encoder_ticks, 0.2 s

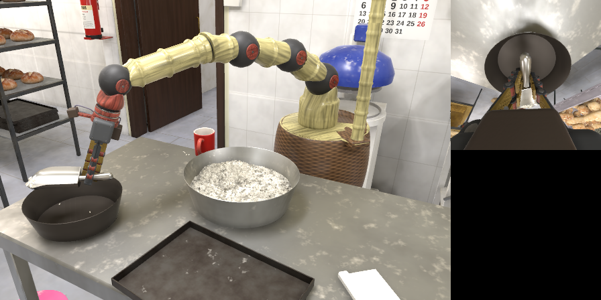R joints -21 59 9 32 -9 60 -150, 913 301 1063, 37 -1 -93, 9 100 3, 18. Torso joints 264. Camera 808 1249 1550, -26 -87 -42, -96 29 -1
1808,2717,2148,2414,1944,2731,340,18,264

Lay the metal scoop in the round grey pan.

1808,2743,2141,2400,1951,2738,337,0,264
